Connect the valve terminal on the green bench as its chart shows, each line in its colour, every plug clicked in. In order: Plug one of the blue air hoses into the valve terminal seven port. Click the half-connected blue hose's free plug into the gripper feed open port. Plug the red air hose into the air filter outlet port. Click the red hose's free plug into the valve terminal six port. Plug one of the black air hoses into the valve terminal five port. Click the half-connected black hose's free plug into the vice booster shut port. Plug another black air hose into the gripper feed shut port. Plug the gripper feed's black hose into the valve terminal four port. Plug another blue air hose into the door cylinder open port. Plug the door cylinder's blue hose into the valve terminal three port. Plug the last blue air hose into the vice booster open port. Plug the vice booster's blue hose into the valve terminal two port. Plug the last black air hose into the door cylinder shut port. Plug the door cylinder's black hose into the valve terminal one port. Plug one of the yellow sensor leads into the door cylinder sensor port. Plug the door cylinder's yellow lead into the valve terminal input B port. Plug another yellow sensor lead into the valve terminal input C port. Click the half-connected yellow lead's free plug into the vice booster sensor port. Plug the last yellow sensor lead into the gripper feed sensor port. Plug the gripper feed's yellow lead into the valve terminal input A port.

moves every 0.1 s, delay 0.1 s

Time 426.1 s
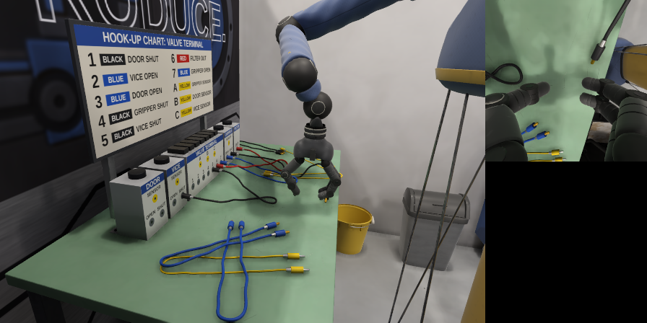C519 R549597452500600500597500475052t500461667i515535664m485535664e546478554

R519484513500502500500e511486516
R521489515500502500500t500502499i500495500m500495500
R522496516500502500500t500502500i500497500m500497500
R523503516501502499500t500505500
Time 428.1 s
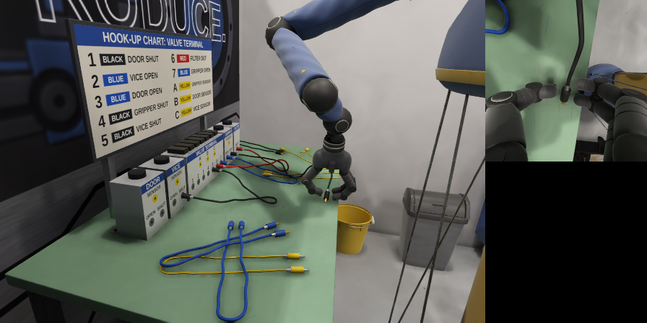C519 R567606466506597523597500476026t500475658i515524660m485524660e536480541

hold
hold
hold
hold
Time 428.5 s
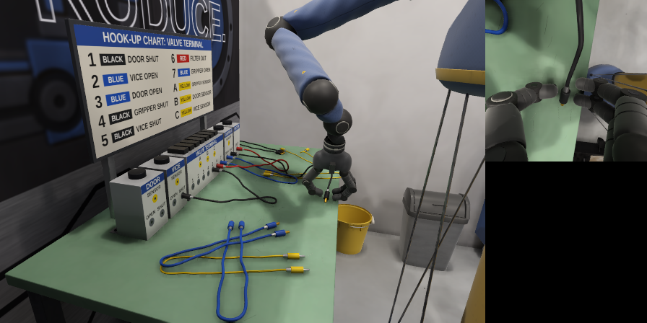C519 R567606466506597524597500476026t500475658i515524660m485524660e535480540

R501495499t500505500i500495500m500495500e499493503
R501493499e495488501
R501494499e497491501
Rt500503500i500495500m500495500e500496503
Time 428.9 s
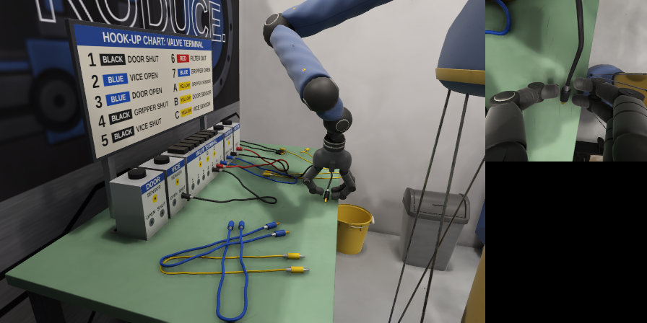C519 R567604466505597524597500476019t500479658i515520660m485520660e533478539

Ri500495500m500495500
Rt500503500
Rt500503500i500495500m500495500
Rt500504500i500495500m500495500
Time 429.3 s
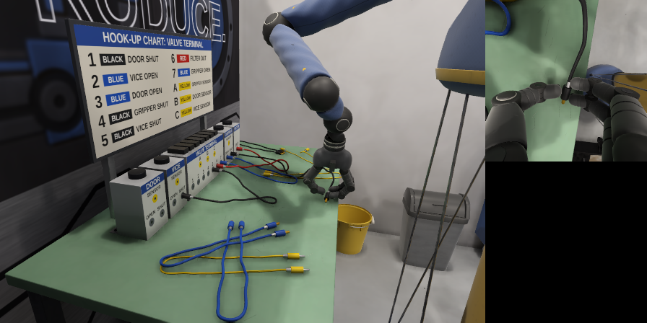C519 R567604466506597524597500476012t500481658i515516660m485516660e533477539

Rt500504500i500495500
Rt500503498i500498499m500498499
Rt500511493i500492495m500491495
R501499499t500518487i500487491m500485490
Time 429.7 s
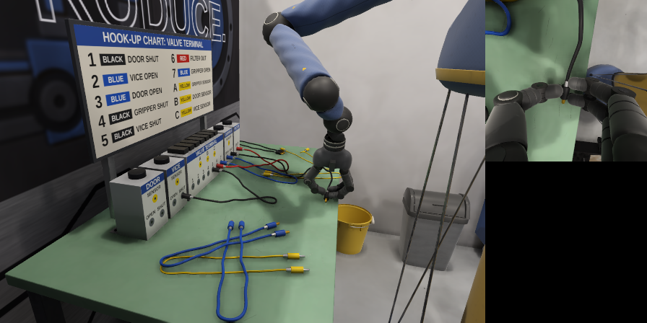C519 R567604466506597524597500476007t500483659i515512660m485514661e532477539

Rt500520486i500485490m500482488
Rt500515491i500487494m500484492
Rt500511495
R501498499i500490496m500490496
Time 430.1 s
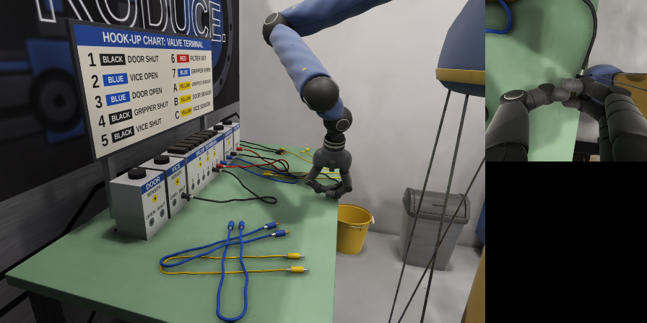C519 R567604466506597524597500476000t500495652i515503655m485503655e532477538

R501497499t500512494i500488495m500489495
Rt500513493i500488494m500488494
Ri500487493m500487493
Ri500488494m500488494
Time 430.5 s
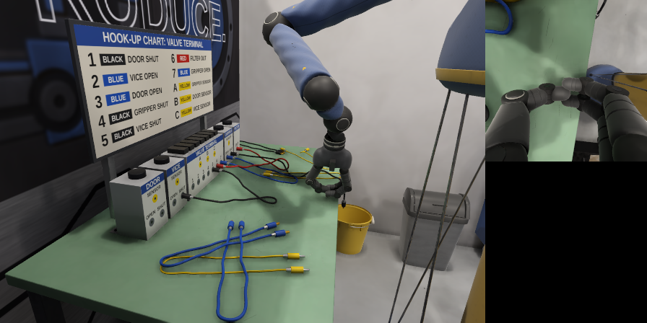C519 R567604466506597524597500476000t500495654i515503657m485503657e532477539

Rt500509494i500492495m500492495
Rt500504498i500496498m500496498
Rt500501499i500499499m500499499
Rt500499501i500501500m500501500
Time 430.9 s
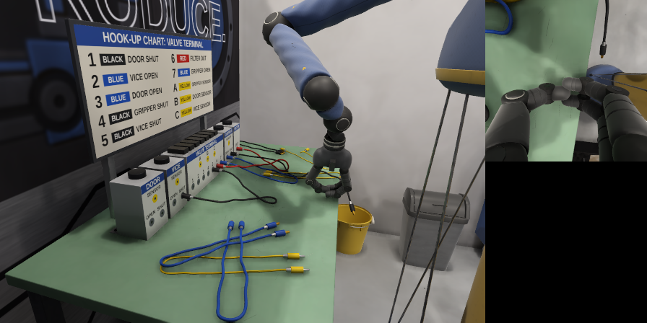C519 R567604466506597524597500476000t500495654i515503658m485503658e532477538

Rt500496502i500503501m500503501
Rt500495503i500504502m500504502
Rt500496502m500503501
Ri500502501
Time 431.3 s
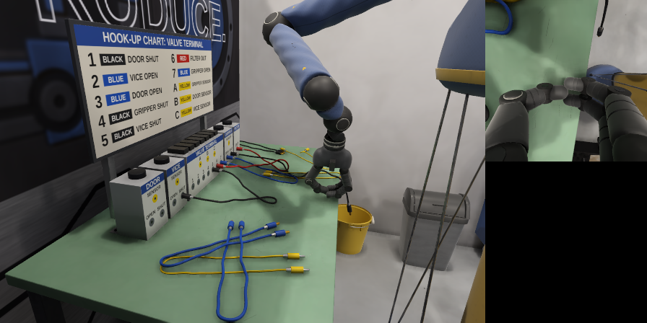C519 R567604466506597524597500476000t500492656i515506659m485506659e532477538

Rt500508495i500493496m500493496
Rt500516490i500487492m500487492
Rt500518487i500484490m500484490
Rt500513491i500489493m500489493
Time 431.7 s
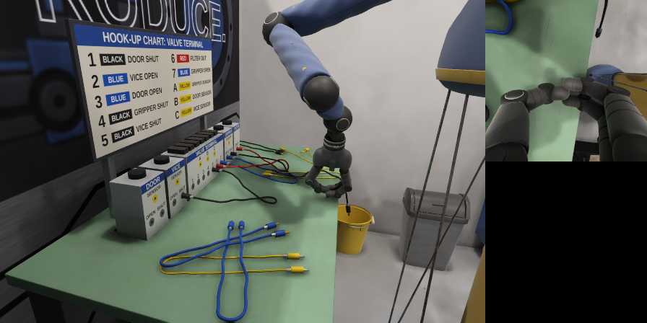C519 R567604466506597524597500476000t500495655i515504657m485504657e532477538

Rt500508495i500493496m500493496
Rt500504498i500496498m500496498
Rt500501499i500499499m500499499
Rt500497501i500502501m500502501
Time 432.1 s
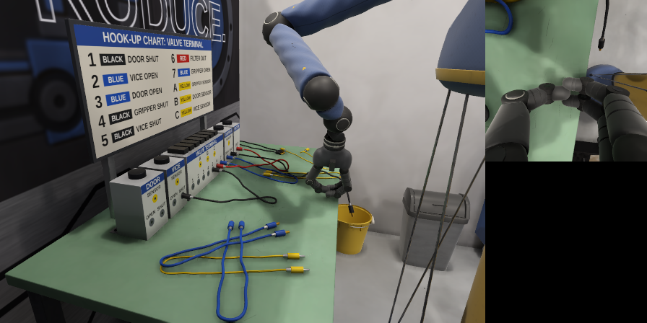C519 R567604466506597524597500476000t500495655i515504658m485504658e532477538

Rt500494502i500504502m500504502
Ri500504502m500504502
Rt500496502
Rt500506497i500496497m500496497
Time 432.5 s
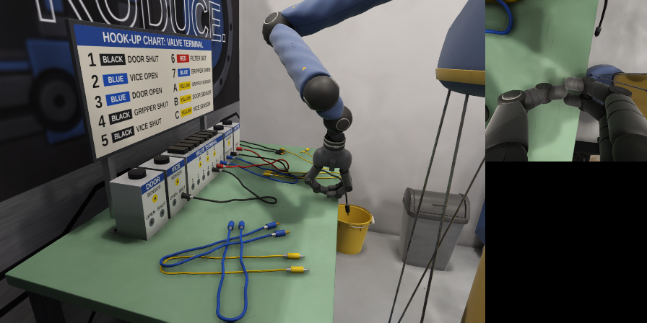C519 R567604466506597524597500476000t500489657i515507659m485507659e532477538

Rt500515491i500488493m500488493
Rt500519487i500484490m500484490
Rt500513491i500488493m500488493
Rt500508495i500492496m500492496
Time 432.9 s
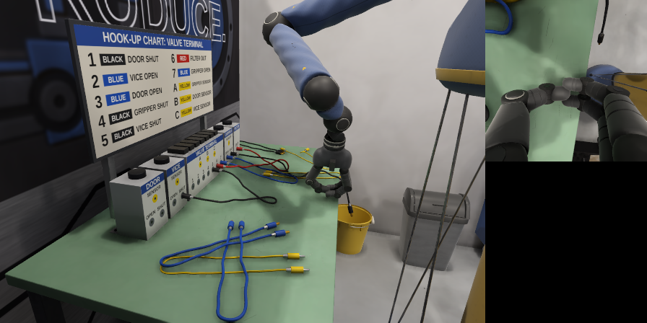C519 R567604466506597524597500476000t500495654i515503657m485503657e532477538

Rt500504498i500496498m500496498
Rt500501499i500499499m500499499
Rt500498500i500501500m500501500
Rt500496501i500504501m500504501
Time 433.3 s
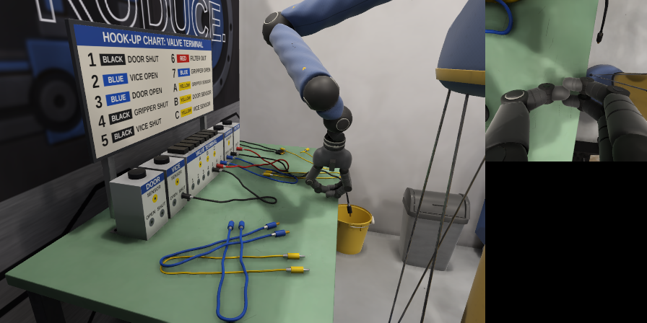C519 R567604466506597524597500476000t500494655i515504658m485504658e532477538

Rt500487503i500513502m500513502
Rt500480504i500521503m500521503
Rt500482503i500519502m500519502
Rm500511501
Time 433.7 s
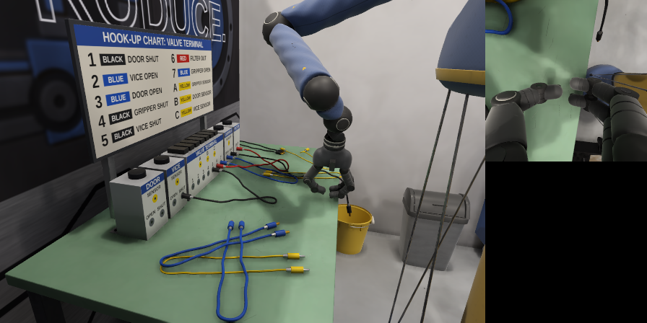C519 R567604466506597524597500476017t500479658i515519660m485519660e532477538

Rt500496500i500504500
Rt500499500
Rt500501500i500499500
Rm500499500
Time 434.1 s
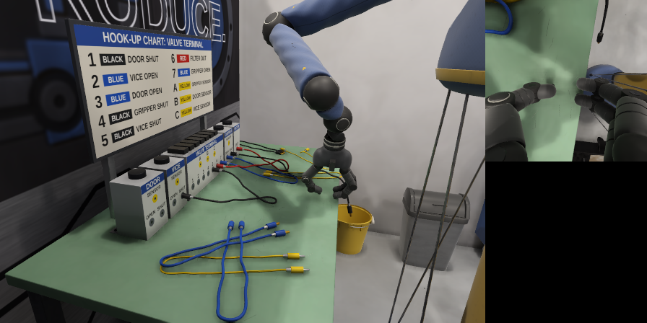C519 R567604466506597524597500476031t500472658i515526661m485526661e532477538

hold
hold
Rt500501501i500499500m500499500
R501496499
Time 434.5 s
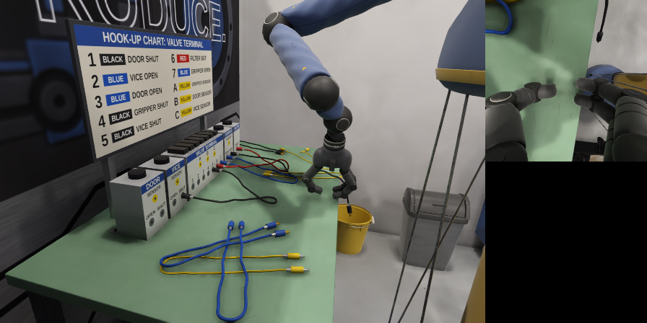C519 R567604466506597524597500476029t500473658i515525660m485525660e532477538

R501487499500502500500t500501500e496485502
R502477501499507500500e498475509
R504468508498517501500
R506468516496527502500
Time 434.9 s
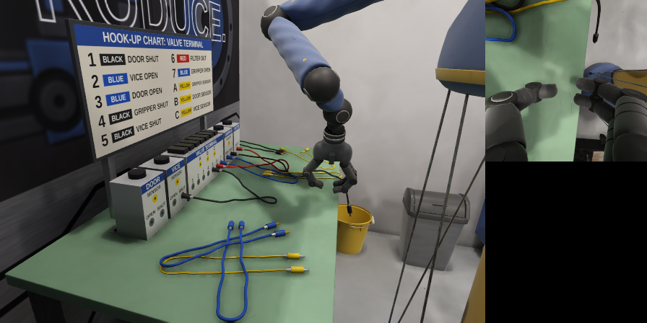C519 R567597467507597522595500469028t500474659i515525660m485524660e531472539

R509478524496532502500
R511490529496533502500
R510495530496534503500e561485562
R511496530496536504500e566483559
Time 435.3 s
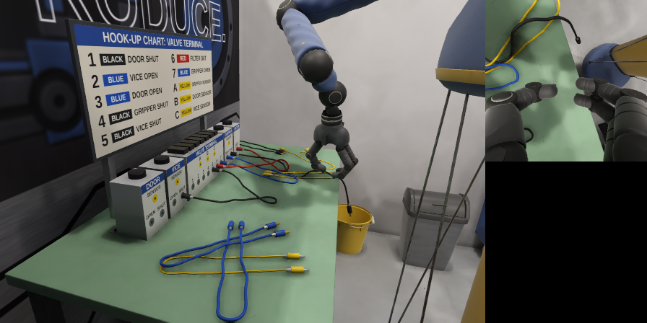C519 R570590475511598514576501434027t500474659i515525660m485524660e547463561

R511496530497537505500
R511497531498538505500
R512497533498539505500
R513496535498539506500
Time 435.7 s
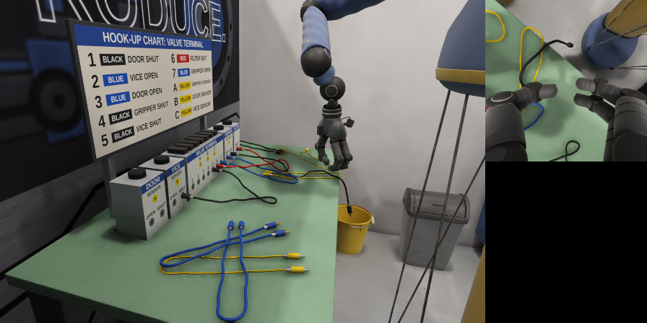C519 R575589490509600503524501403027t500474659i515525660m485524660e573457582

R515496538500539507500
R516498538500536506500
R512504533500526504500
R509511525501516503500
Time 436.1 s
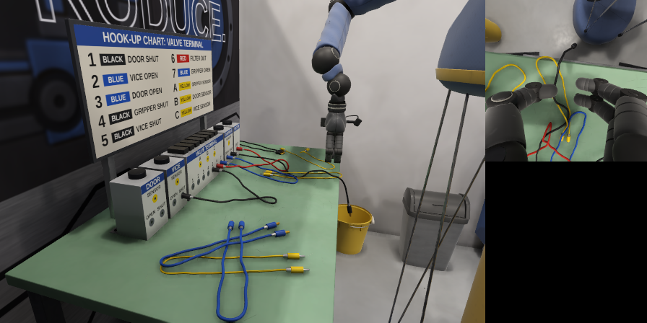C519 R581589506501600500470500405027t500474659i515525660m485524660e605451596

R505515513501507501500
R502515504
R500508499
R502502499500500501500
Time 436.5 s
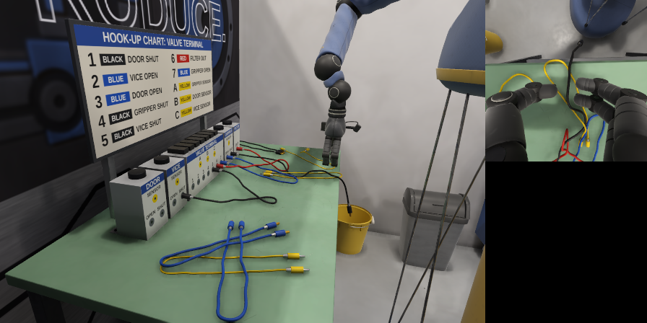C519 R582595511501600500461501408027t500474659i515525660m485524660e613450598

hold
hold
hold
R500500499
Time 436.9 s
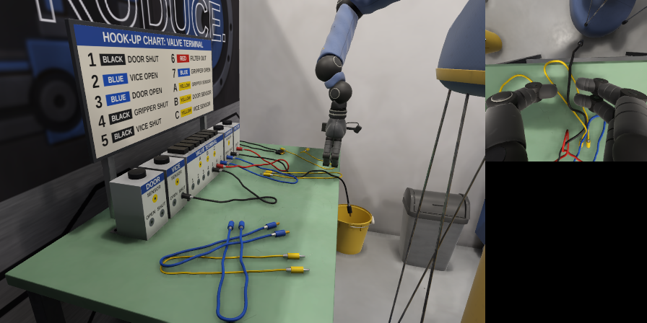C519 R583595511500600500461500408027t500474659i515525660m485524660e614450598

R501506498e496500498
R502514497
R501519496
R503521497
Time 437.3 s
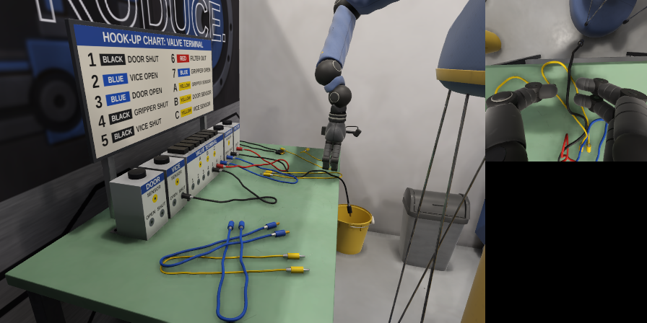C519 R582598510500600500461500408027t500474659i515525660m485524660e611451597

R502517498
R501512499
R501505499
hold
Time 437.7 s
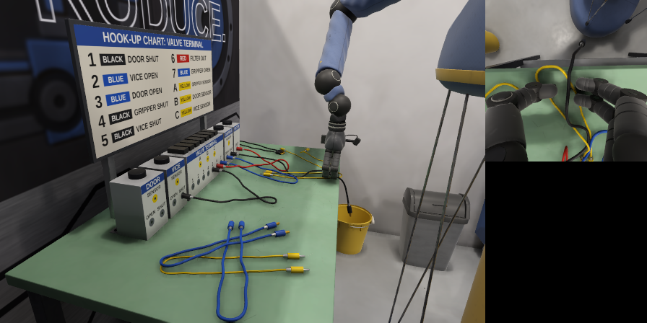C519 R583606510500600500461500408027t500474659i515525660m485524660e607454596

hold
hold
Rt500504500i500495500m500495500
hold
Rt500504500i500495500m500495500
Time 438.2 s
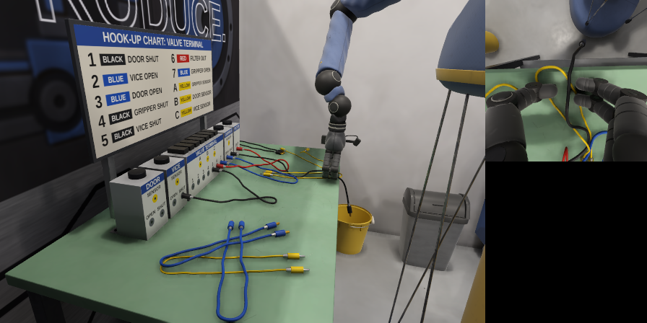C519 R583607510500600500461500408027t500474659i515524660m485524660e607455596

Rt500503500i500495500m500495500
Rt500503500i500495500m500495500
Rt500503500i500495500m500495500
Rt500504500i500495500m500495500
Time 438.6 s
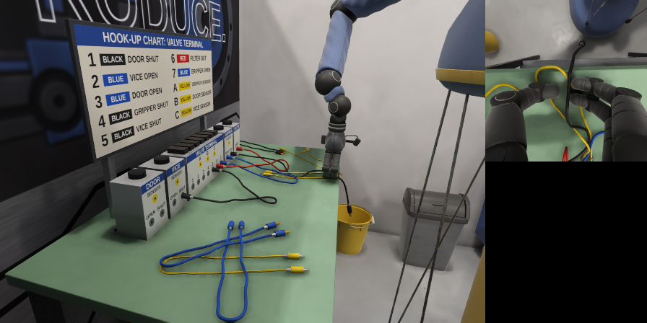C519 R583607510500600500461500408015t500480659i515517660m485517660e607455596

Rt500504500i500495500m500494500
Rt500504500i500495500m500494500
Rt500504500i500494500m500494500
Rt500504500i500494500m500494500
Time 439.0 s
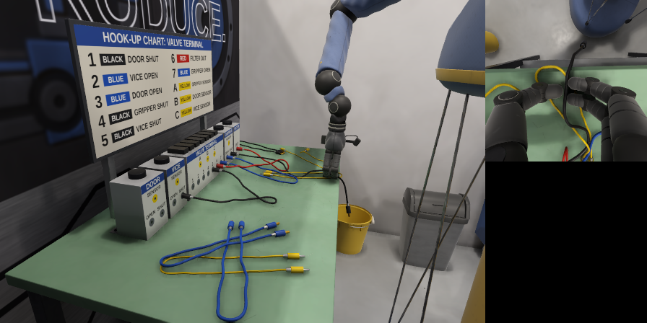C519 R583607510500600500461500408005t500484659i515512660m485511661e607455596

Rt500505499i500494499m500494499
Rt500502499i500494499m500493499
Rt500509495i500492496m500492495
Rt500517489i500486491m500485490
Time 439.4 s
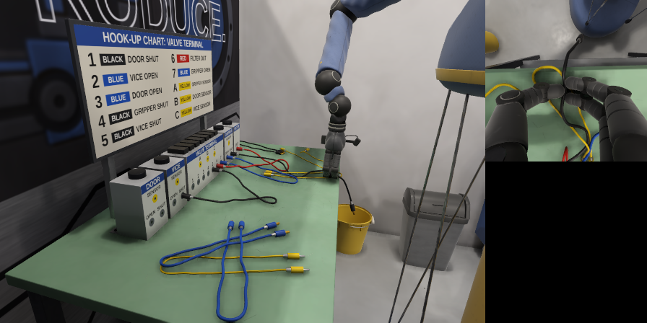C519 R583607510500600500461500408000t500486660i515507661m485508662e607455596

Rt500524483i500482487m500480486
hold
hold
hold
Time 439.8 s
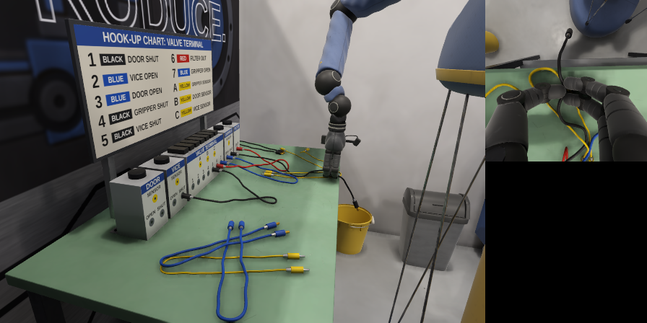C519 R583607510500600500461500408000t500488659i515505660m485506661e607455596

hold
hold
hold
hold
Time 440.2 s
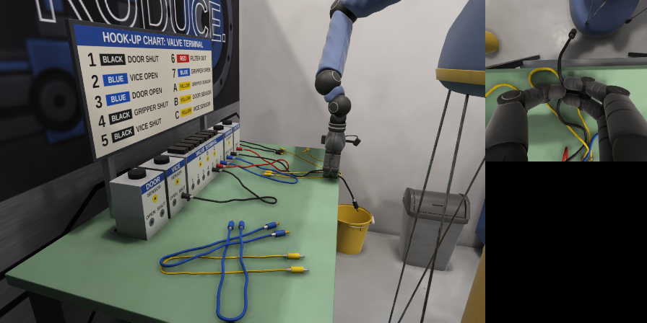C519 R583607510500600500461500408000t500488659i515505660m485505661e607455596

hold
hold
hold
hold
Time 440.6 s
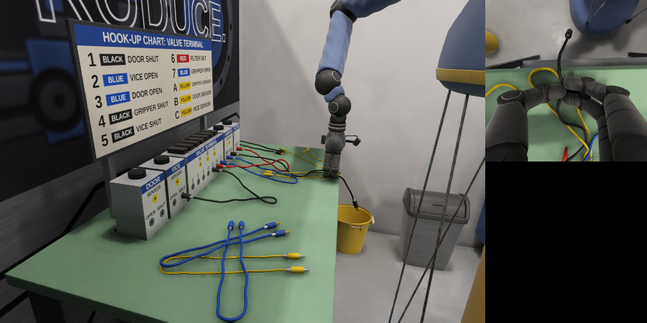C519 R583607510500600500461500408000t500488659i515505660m485505661e607455596

hold
hold
hold
hold
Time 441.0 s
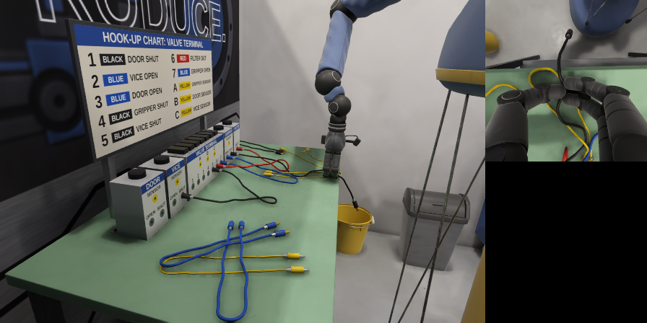C519 R583607510500600500461500408000t500488659i515505660m485505660e607455596

R499491500500499499500
R497481502499498497500
R494472503498496495500
R493467504498495493500
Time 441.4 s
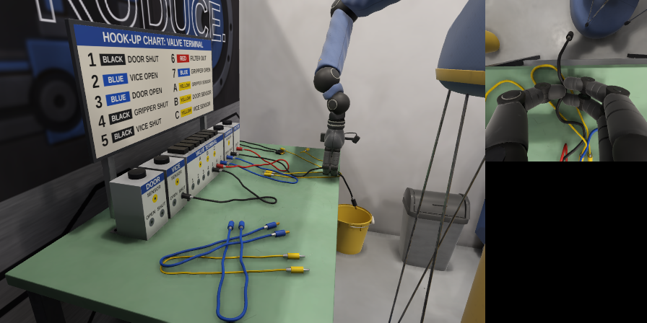C519 R582603510501600499462500407000t500488659i515505660m485505660e608453597

R491464506498494492500
R488464509498492492500
R486466512499486492500
R483468514499480492500e493490499
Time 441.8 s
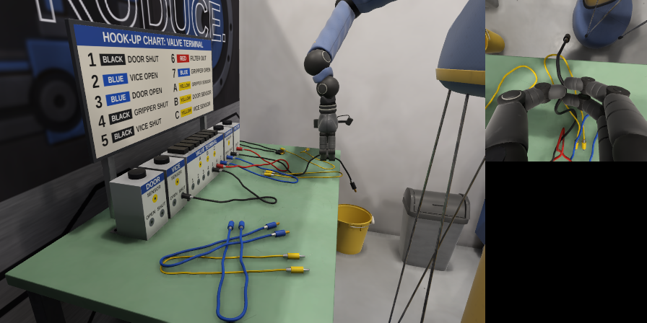C519 R579589514511599496471500404000t500488659i515506660m485504660e613447598

R481472517500477492500e487491498
R480476519501475493500e484493497
R480481522501472494500
R480486523502470495500
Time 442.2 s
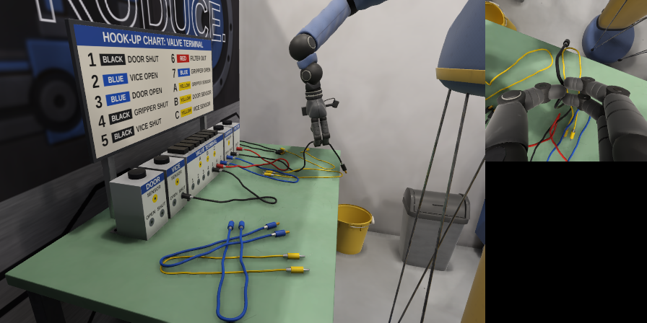C519 R571578521521598500502499400000t500488659i515505660m485504660e609443598

R482493523502468497500
R485498521502468499500
R489501519502474500500i500482489
R492501514501481500500
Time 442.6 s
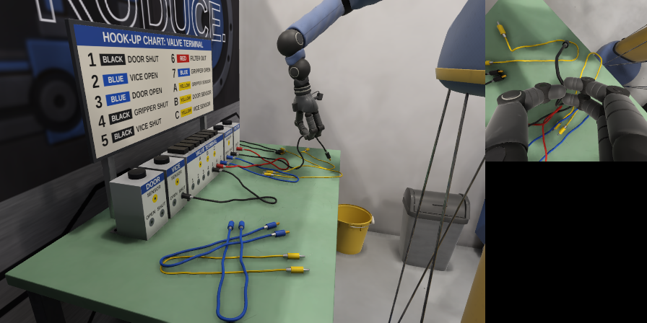C519 R564575532523597511545499411000t500488659i515505660m485504660e604443596

R496500507501490500500
hold
R500498499
hold
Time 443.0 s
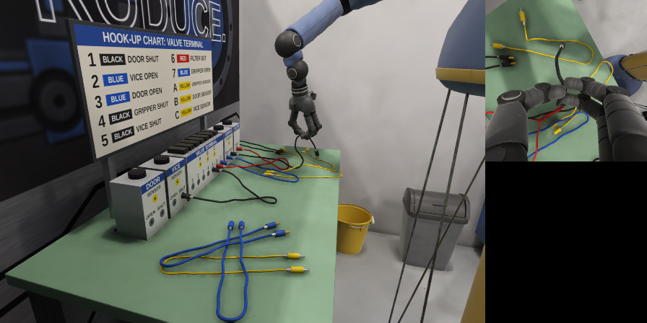C519 R561575536521597515560500420000t500488659i515505660m485504660e603443596

hold
hold
hold
hold
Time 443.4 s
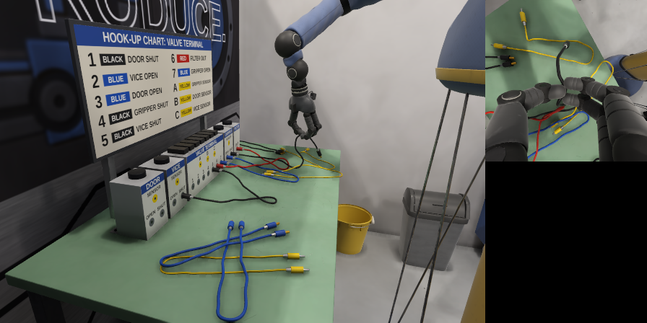C519 R561575536521597516560500420000t500488659i515505660m485504660e603443596

hold
hold
hold
hold
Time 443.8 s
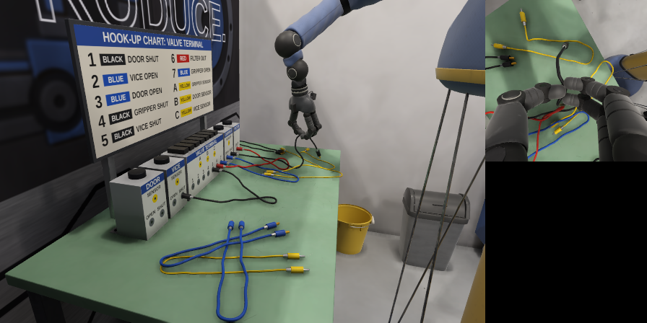C519 R561575536521597516560500420000t500488659i515505660m485504660e603443596

hold
hold
hold
hold
